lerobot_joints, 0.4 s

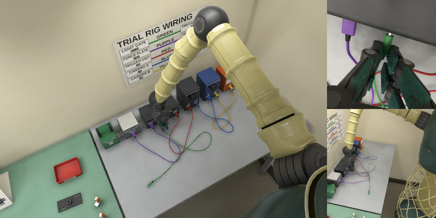R joints 116 42 6 99 124 27 -121, 628 -498 54, -7 5 -100, -67 -74 1, 11. Torso joints 831. Base. Camera 300 115 1264, 25 -49 -83, -93 -35 -7
{"j1.pos": 115.9, "j2.pos": 42.5, "j3.pos": 5.6, "j4.pos": 99.2, "j5.pos": 124.0, "j6.pos": 27.4, "j7.pos": -120.7, "grip.pos": 9, "t1.pos": 830.5, "forward.pos": 0.0, "left.pos": 0.0, "turn_left.pos": 0.0}

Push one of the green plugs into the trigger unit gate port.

{"j1.pos": 115.2, "j2.pos": 42.8, "j3.pos": 6.3, "j4.pos": 98.2, "j5.pos": 124.1, "j6.pos": 27.8, "j7.pos": -121.3, "grip.pos": 0, "t1.pos": 830.5, "forward.pos": 0.0, "left.pos": 0.0, "turn_left.pos": 0.0}
